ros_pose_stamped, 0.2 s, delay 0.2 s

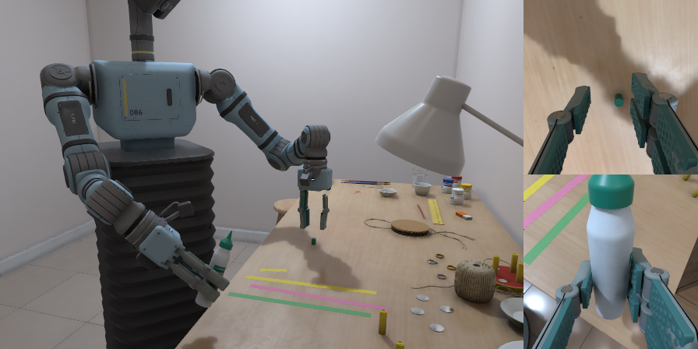R 567 -11 839, 26 68 -68, 96 -24 13, 29. L 349 364 828, 6 -3 -100, -81 -58 -3, 39. Camera 1191 -236 1183, -87 45 -21, 46 89 0
right_pose: {position: {x: 0.5665, y: -0.0114, z: 0.8388}, orientation: {x: -0.706, y: -0.586, z: -0.347, w: 0.193}}
right_gripper: {position: 0.0291}
left_pose: {position: {x: 0.3490, y: 0.3639, z: 0.8284}, orientation: {x: 0.889, y: -0.458, z: 0.032, w: 0.000}}
left_gripper: {position: 0.0391}

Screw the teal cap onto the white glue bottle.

right_pose: {position: {x: 0.5667, y: -0.0116, z: 0.8388}, orientation: {x: -0.706, y: -0.586, z: -0.347, w: 0.193}}
right_gripper: {position: 0.0268}
left_pose: {position: {x: 0.3260, y: 0.3805, z: 0.8051}, orientation: {x: 0.935, y: -0.355, z: -0.002, w: -0.003}}
